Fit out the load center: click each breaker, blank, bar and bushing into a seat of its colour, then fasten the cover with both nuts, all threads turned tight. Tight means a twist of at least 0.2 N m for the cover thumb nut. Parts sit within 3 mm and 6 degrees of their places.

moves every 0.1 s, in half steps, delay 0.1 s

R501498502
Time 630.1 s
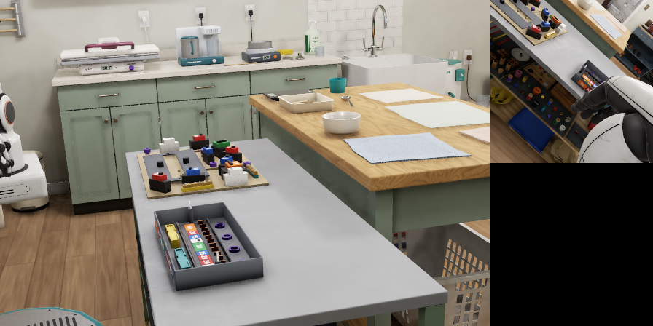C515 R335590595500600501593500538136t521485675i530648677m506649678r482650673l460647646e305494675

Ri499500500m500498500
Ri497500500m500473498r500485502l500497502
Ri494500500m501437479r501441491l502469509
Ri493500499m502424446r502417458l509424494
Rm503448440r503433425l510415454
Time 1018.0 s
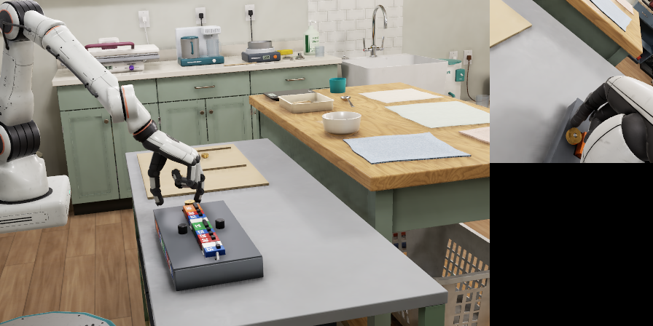C515 R448626639494600500597506524050t521519676i521619678m509562605r486557594l470556585e349510678

R451498522i500495500
R426496490
R447498465
R486500459
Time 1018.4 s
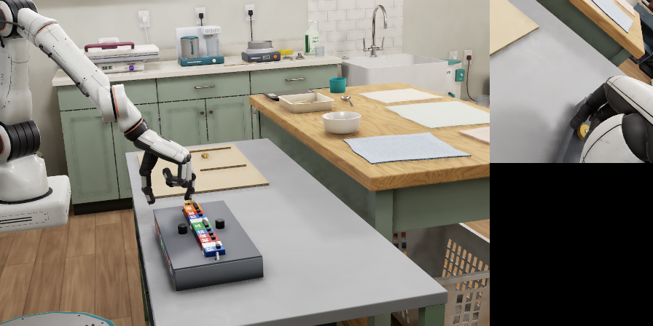C515 R440626641495600499597505523048t521519676i521615678m509562605r486557594l470556585e342507682

R510500480
R517500507
R521500522
R525500521i501505500
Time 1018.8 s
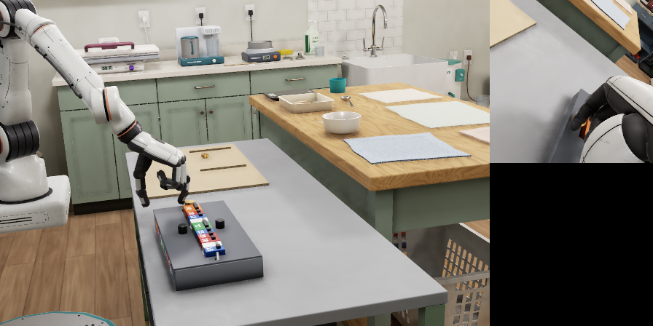C515 R440626637495600500597505524046t521518676i521610678m509562605r486557594l470556585e343508680

R532500513i501510501
R535500501i500514501
R535502493i499519501
R532502490i497525502
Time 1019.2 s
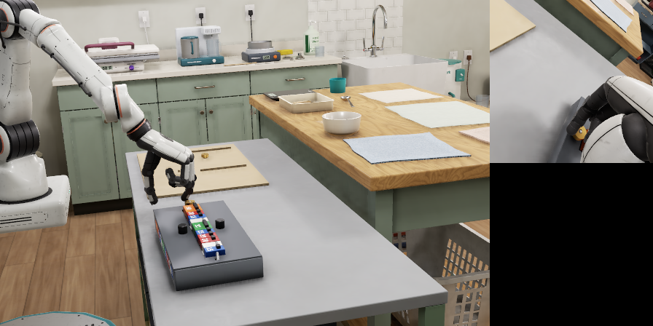C515 R445626640494600500597506524040t522519676i524598676m509562605r486557594l470556585e346509680

R517502505i496529502
R495504526i495522500
R451500520i499497500
R426496490i501489500
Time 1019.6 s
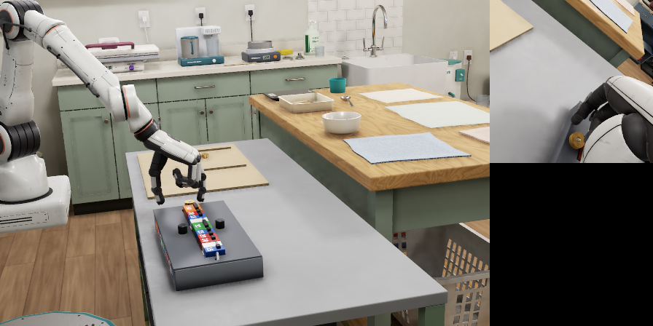C515 R448627642494600500597506524054t521519676i521627678m509562605r486557594l470556585e347509680

R447498465i501488500
R486500459
R510500480
R516500509
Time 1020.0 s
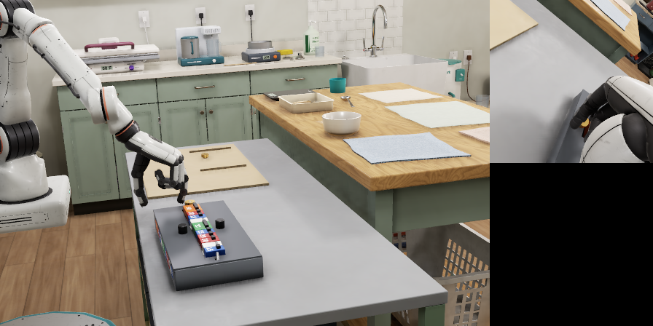C515 R438626637495600500597505523049t521518676i521615678m509562605r486557594l470556585e342508681

R519500522i500502500
R525500521i501506500
R532500513i501510500
R536502504i500515501
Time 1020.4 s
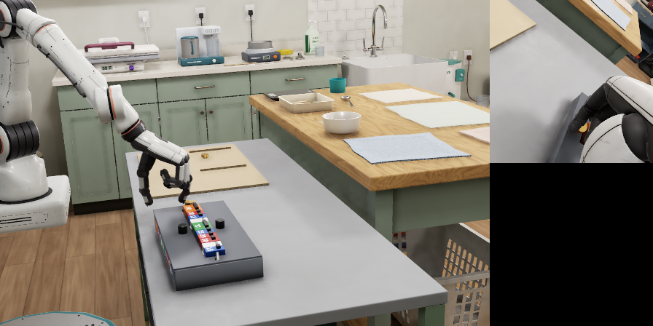C515 R442626639495600499597505523043t521519676i522603677m509562605r486557594l470556585e344508680

R534502490i498515501
R531500484i497522501
R523500483i496529502
Ri495534501
